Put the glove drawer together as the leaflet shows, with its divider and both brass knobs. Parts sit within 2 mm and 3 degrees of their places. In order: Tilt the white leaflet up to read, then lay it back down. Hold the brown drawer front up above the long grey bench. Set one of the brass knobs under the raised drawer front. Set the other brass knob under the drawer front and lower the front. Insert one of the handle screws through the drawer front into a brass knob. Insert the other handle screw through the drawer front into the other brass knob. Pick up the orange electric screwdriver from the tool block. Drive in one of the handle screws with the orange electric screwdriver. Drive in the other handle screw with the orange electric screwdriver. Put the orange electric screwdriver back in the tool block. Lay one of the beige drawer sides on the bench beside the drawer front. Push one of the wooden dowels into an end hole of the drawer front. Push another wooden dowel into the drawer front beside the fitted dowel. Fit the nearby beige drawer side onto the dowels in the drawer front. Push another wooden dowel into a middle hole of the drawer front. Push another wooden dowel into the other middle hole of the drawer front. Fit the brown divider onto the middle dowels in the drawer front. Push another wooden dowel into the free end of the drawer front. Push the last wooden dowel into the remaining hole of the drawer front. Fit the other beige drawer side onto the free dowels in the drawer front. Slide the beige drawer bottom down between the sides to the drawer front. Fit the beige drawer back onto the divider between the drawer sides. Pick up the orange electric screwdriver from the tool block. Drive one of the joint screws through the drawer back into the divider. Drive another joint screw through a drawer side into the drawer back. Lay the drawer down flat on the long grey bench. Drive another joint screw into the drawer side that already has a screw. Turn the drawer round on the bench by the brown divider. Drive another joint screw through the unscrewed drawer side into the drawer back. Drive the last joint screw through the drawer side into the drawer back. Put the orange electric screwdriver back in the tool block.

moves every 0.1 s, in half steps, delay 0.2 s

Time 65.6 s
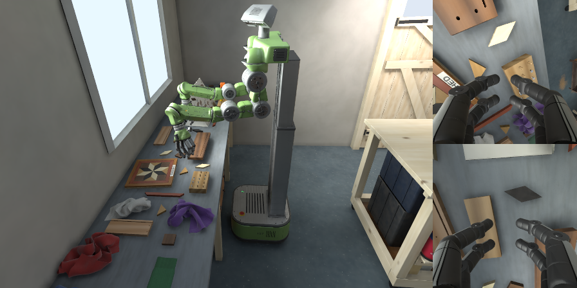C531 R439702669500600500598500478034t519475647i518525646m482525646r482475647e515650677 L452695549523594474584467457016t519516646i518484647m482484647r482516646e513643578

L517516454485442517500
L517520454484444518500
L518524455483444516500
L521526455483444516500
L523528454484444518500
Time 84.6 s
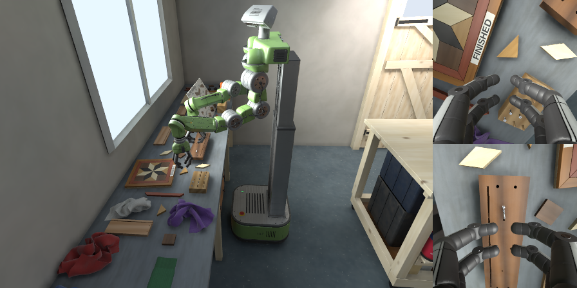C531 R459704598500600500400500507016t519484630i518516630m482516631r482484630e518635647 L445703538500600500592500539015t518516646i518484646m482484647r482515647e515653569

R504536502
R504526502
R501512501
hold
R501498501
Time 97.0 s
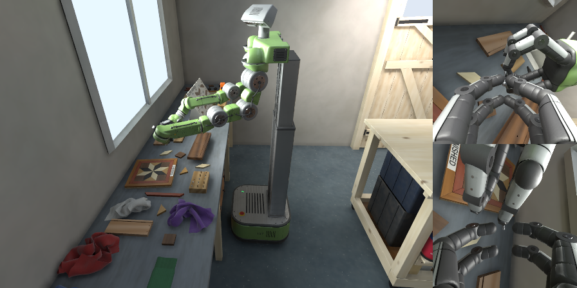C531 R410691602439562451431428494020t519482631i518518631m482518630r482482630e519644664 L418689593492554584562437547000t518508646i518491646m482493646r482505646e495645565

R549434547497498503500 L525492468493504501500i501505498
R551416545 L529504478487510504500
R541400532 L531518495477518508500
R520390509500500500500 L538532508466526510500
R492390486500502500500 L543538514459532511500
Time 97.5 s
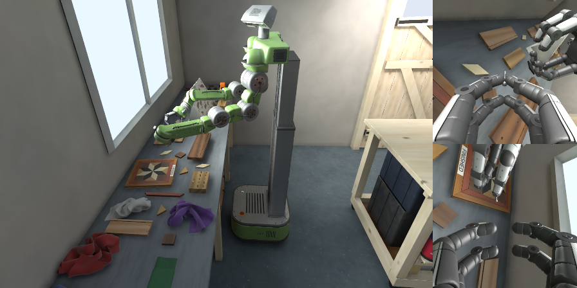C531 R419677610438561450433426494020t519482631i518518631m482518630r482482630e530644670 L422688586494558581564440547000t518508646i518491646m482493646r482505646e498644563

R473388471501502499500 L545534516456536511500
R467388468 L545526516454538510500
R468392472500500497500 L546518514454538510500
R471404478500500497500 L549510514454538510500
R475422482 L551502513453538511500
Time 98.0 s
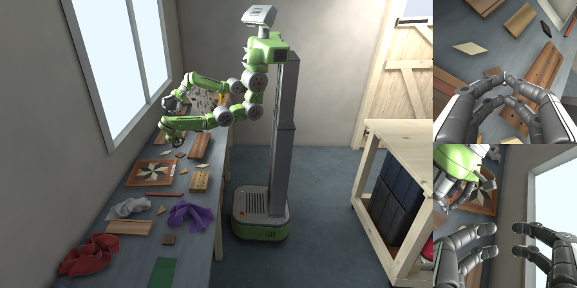C531 R417649607438561451432427494020t519482631i518518631m482518630r482482630e523636667 L433698587507583556582464544000t518507646i518491646m482493646r482505646e504648572

R481440485 L551496513453538511500i501506498m500505498r500495498
R488462490 L551494513454538513500t500496498i501507497m500506497r500494497
R496482496 L551492513454536513500i501507497
L551496513453536511500i501506497
L550502516453536508500i501506498m500506498e553516524
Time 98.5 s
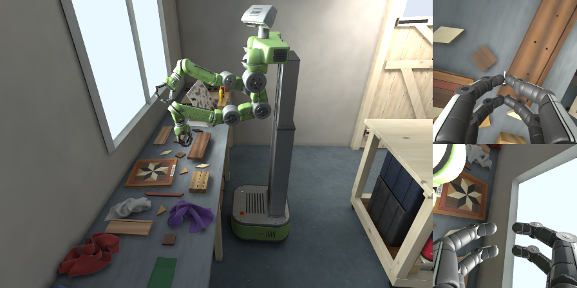C531 R410631602439562451431428494020t519482631i518518631m482518630r482482630e513624661 L446699589508599514597489523000t518507646i518492646m482493646r482505646e516652582

L546510520455534507500i501506498
L539516521459530506500t500497499i501505498m500505498r500495498
L531526518467524503500i501504498m500504498r500496498
L519534512480516499500i501504498
L511530506490508498500i501504498
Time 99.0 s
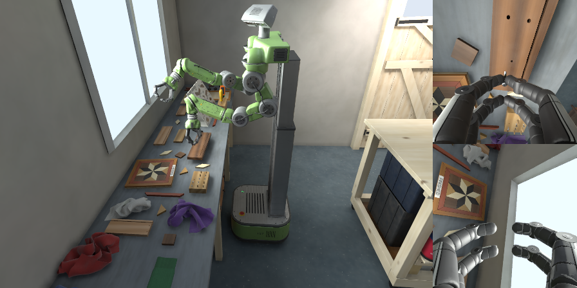C531 R410630602439562451431428494020t519482631i518518631m482518630r482482630e513623661 L457700592497596472600501494000t518507646i518492646m482493646r482505646e531658588

Li501505498m500504499r500496499
L503502500
hold
hold
L501504501497500503500
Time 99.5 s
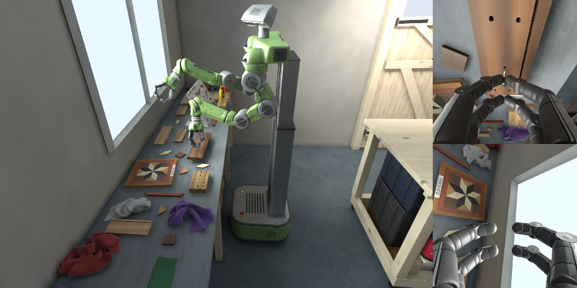C531 R410631602439562451431428494020t519482631i518518631m482518630r482482630e513623661 L459706593495593463599500486000t518507646i518492646m482493646r482506646e533661588

L501510501493500504500
L501514501493500504500
L501512501493500504500
L503508500
hold
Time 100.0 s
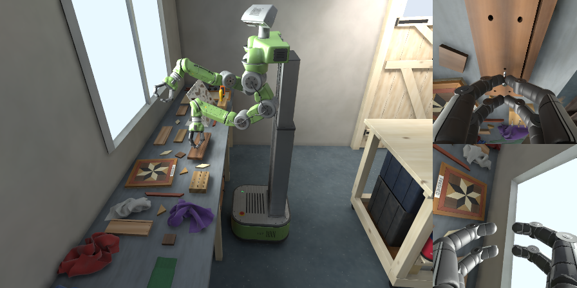C531 R410631602439562451431428494020t519482631i518518631m482518630r482482630e513623661 L459708593493591460599501486000t518507646i518492646m482493646r482505646e534663589

hold
L503500503
L503504503
L501506501
L503508500
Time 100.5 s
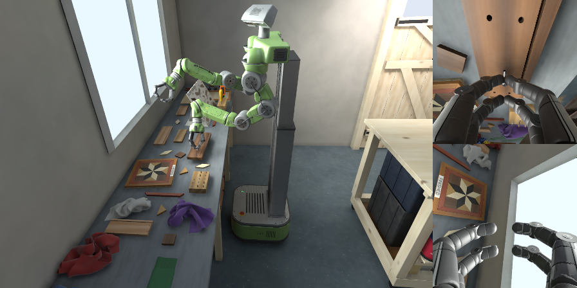C531 R410631602439562451431428494020t519482631i518518631m482518630r482482630e513623661 L459709593493591458599502486000t518507646i518492646m482493646r482505646e534664589

hold
hold
hold
L501498501
L501494501
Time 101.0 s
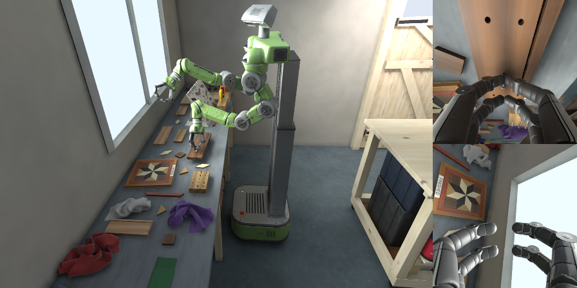C531 R410631602439562451431428494020t519482631i518518631m482518630r482482630e513623661 L459710593493591458599502486000t518506646i518494645m482493646r482505646e534664589

L501474501t500501500i500500499m500501499r500499499
L501450499t500506501i500495501m500496500r500506500
L501444480497496500500t500509500i500491501m500492500r500510500
L497452459493490498500t500508500
L492464425489484497500
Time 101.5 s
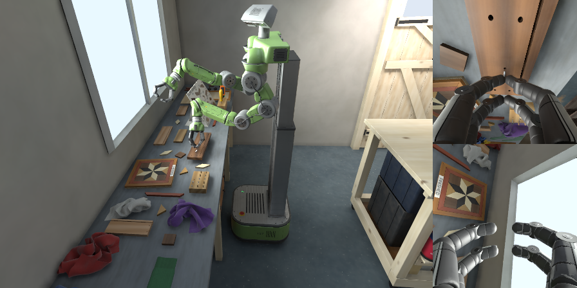C531 R410631602439562451431428494020t519482631i518518631m482518630r482482630e513623661 L459705593492591458599502486000t518508646i518492645m482492646r482507646e534662589

L488474399486478497500
L482486382487472493500
R506502500501500499500 L476494375493468490500
R520524498505504490500e502512493 L466498376506464492500
R540550496509510480500e503528486 L456498383521464496500e421460459
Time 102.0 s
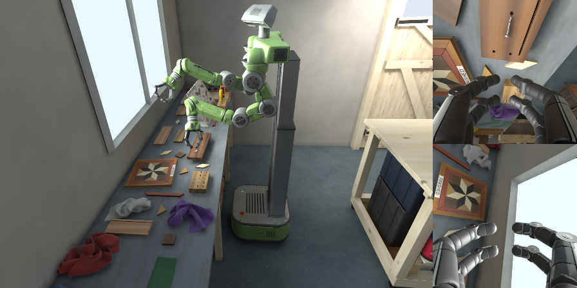C531 R410631602439562451431428494020t519482631i518518631m482518630r482482630e513623661 L457697572503587451600498502016t518516646i518484646m482485646r482515646e529658587

R558576492514516471500e510536482 L458496402537468504500
R571588491517518465500e515524481 L466496425543474514500
R580602491518520461500e513528476 L481510444543478523500e481490468
R582602491520522460500e512520478 L491518456539482527500e507506458
R584606493520522460500 L500522470530488524500
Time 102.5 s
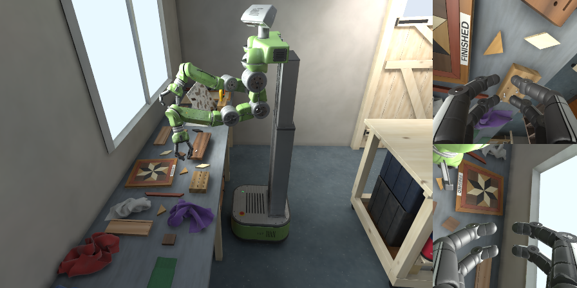C531 R420646600448577462418442496020t519482631i518518631m482518630r482482630e515630658 L447697546516595474595492530016t518516646i518484647m482485646r482516646e512650576

R584606493520522460500 L501518480521492519500
R581606493518520458500 L500510492511496512500
R580604491518520461500 L500502497
R575600492515520464500
R569590495515518467500
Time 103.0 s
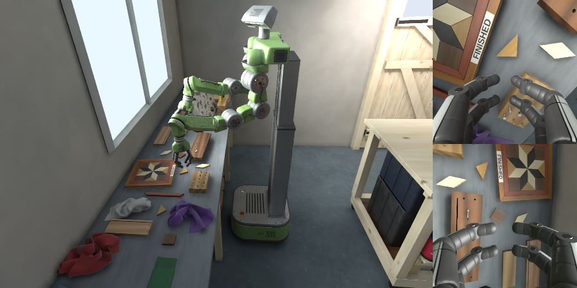C531 R442674598474595485404474506020t519482631i518518631m482518630r482482630e519633653 L445702538500600500592500539016t518516646i518484647m482485646r482516646e515652569

R557570496514514474500
R542550499509510480500
R524526499505506490500
R510508502 L503498503
hold
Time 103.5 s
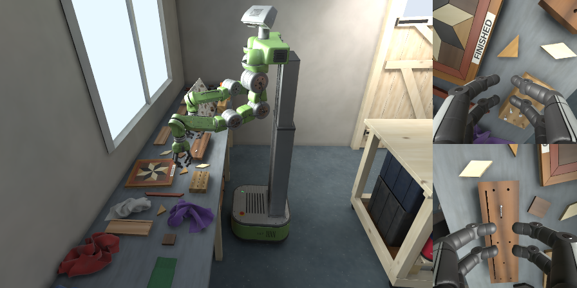C531 R459695597499600500402499519020t519482631i518518631m482518630r482482630e518633648 L445702538500600500592500539016t518516646i518484647m482485646r482516646e515652569

hold
hold
hold
Rt500502499i500498499m500499500r500501500
Rt500504498i500495497m500496498r500505498
Rt500501500i500499500m500499500r500501500
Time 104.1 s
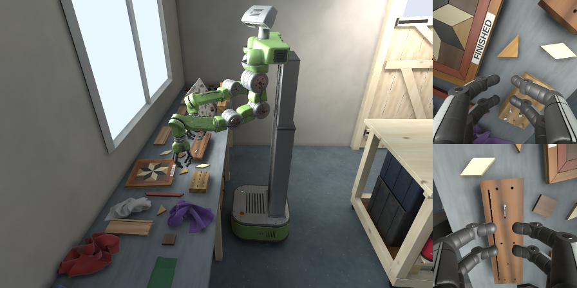C531 R460697597500600500402500520020t519482631i518518631m482518630r482482630e518633647 L445702538500600500592500538016t518516646i518484647m482485646r482516646e515652569

Rt500502499i500497499m500497499r500503499
Rt500500501i500501501m500501501r500499501
Ri500501501
Rm500501501
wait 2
R503522503 Le499490499
R506544503500502500500
R507558504499504499500
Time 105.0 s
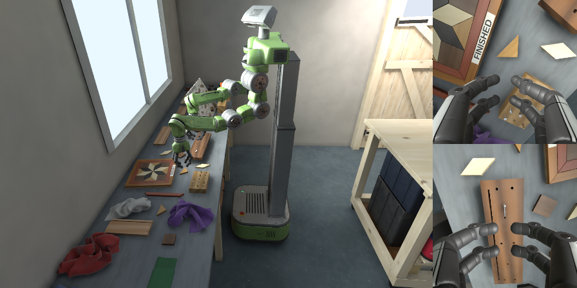C531 R459697597500600500402500520015t519484631i518516631m482516630r482484630e518633647 L445702538500600500592500538016t518516646i518484647m482485646r482516646e515652569

R504558504
R504554504499502501500
R504548504
R506538503500502500500
R503526503
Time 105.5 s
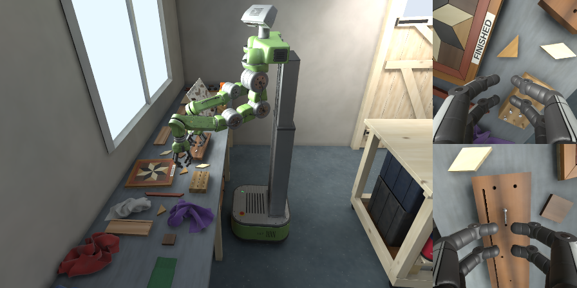C531 R460710597500600500402501522015t519484631i518516631m482516630r482484630e518639648 L445702538500600500592500538016t518516646i518484647m482485646r482516646e515651569

R501512501
hold
hold
hold
R501502501499494501500
R500504503500490503500e500512500
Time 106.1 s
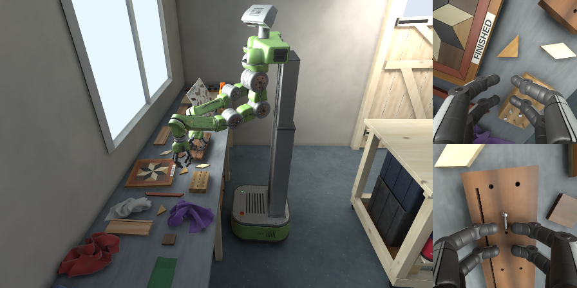C531 R460716597501600500403501523015t519484631i518516631m482516630r482484630e518641647 L445702538500600500592500538016t518516646i518484647m482485646r482516646e515651569

R500504503
R500502503
R501500501
hold
hold
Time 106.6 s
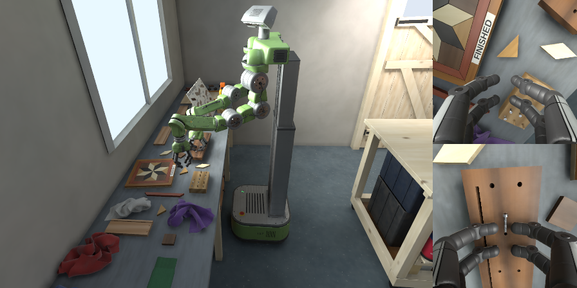C531 R460717598500600500402500518015t519484631i518516631m482516630r482484630e518643648 L445702538500600500592500539016t518516646i518484647m482485646r482516646e515652569

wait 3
Rt499499500
hold
hold
Rt500504500i500496500m500496500r500504500
R501498501t501505500i500495500m500495500r500505500
Ri500495500m500495500
Rt500498500i500495500m500495500r500505500
Ri500495500m500495500r500505500
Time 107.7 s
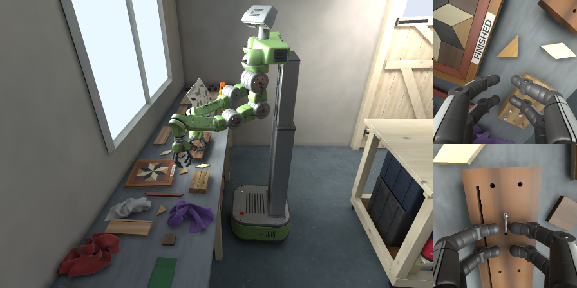C531 R460717598500600500402500518011t518487630i518513631m482513630r482487630e518643648 L445702538500600500592500538016t518516646i518484647m482485646r482516646e515652569

Ri500495500m500495500r500505500
Ri500495500m500495500r500505500
Rt500503499i500498499m500498499r500502499
R503498503t500506498i500496497m500495497r500505497
Rt500502500i500499500m500499500r500501500
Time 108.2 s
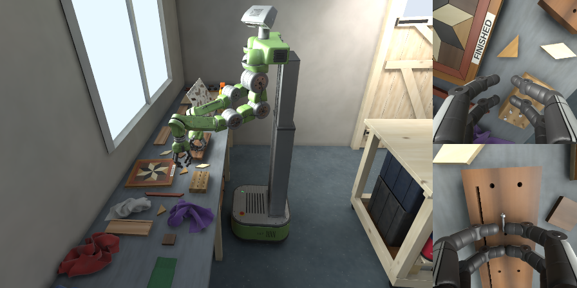C531 R460717598499600500402499518005t518485630i518506631m482507631r482493631e518643648 L445702538500600500592500538016t518516646i518484647m482485646r482516646e515652569

Rt500505501m500498500r500503500
Rt500500501i500500501r500501500
Rt500503499i500496498m500494497r500505497
Ri500495497r500506496
Rt500503498i500495497m500493496
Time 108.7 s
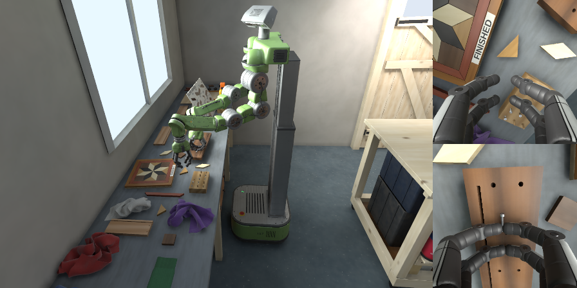C531 R460717598499600500402499518000t518490631i518505631m482507631r482494631e518643648 L445702538500600500592500538016t518516646i518484647m482485646r482516646e515652569

Rr500506497
hold
R501496501
R501490501
R503484500e500502500
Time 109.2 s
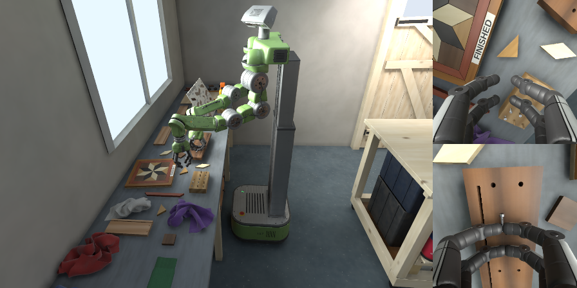C531 R460717598499600500402499518000t518490630i518504630m482505631r482494631e518643648 L445702538500600500592500538016t518516646i518484647m482485646r482516646e515652569

R504482502e501506501
R503480503e500506500 Le497500500
R501470501
R501462501
R503456503
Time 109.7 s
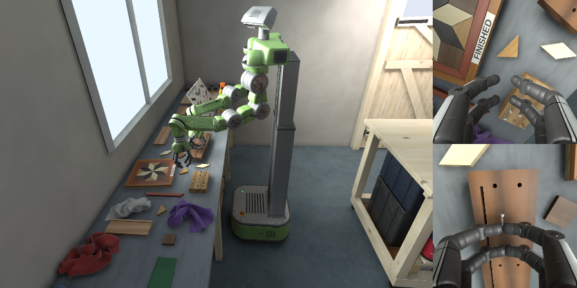C531 R460714598499600500402499518000t518490630i518504630m482505631r482494631e519644648 L445702538500600500592500538016t518516646i518484647m482485646r482516646e515652569

R503460503
R504476502
hold
R501498501
hold
